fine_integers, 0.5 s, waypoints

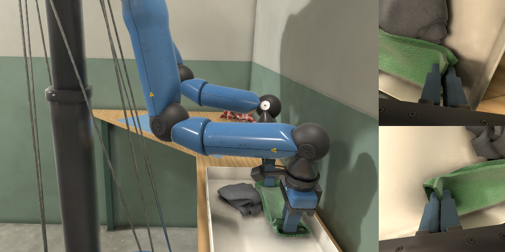R 388 -426 828, 5 24 -97, 22 95 24, 6. L 437 -220 828, -8 -34 -94, 22 91 -35, 11. Base. Camera 19 -987 1241, 22 94 -28, 98 -22 2
38788,-42556,82789,3527,30734,3762,641,43741,-22047,82773,-3525,-30351,5448,1133,0,0,0

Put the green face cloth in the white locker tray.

38820,-42607,82718,3608,30722,3754,3241,43764,-22061,82642,-3492,-30279,5390,3233,-3,6,-1
